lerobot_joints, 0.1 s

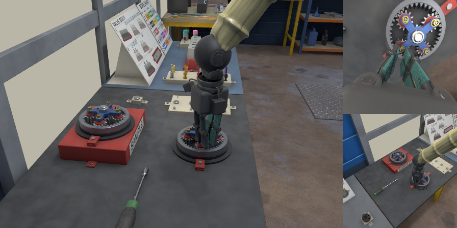R joints 151 14 12 122 -33 -35 75, 617 -199 70, 1 0 -100, -68 -73 -1, 15. Torso joints 561. Base. Camera 456 475 509, 32 -82 -47, -93 -36 0
{"j1.pos": 151.1, "j2.pos": 14.3, "j3.pos": 12.4, "j4.pos": 122.3, "j5.pos": -33.4, "j6.pos": -35.1, "j7.pos": 75.5, "grip.pos": 13, "t1.pos": 560.8, "forward.pos": 0.0, "left.pos": 0.0, "turn_left.pos": 0.0}

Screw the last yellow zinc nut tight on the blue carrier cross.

{"j1.pos": 149.9, "j2.pos": 21.8, "j3.pos": 16.3, "j4.pos": 123.0, "j5.pos": -44.4, "j6.pos": -39.4, "j7.pos": 54.1, "grip.pos": 13, "t1.pos": 560.7, "forward.pos": 0.0, "left.pos": 0.0, "turn_left.pos": 0.0}
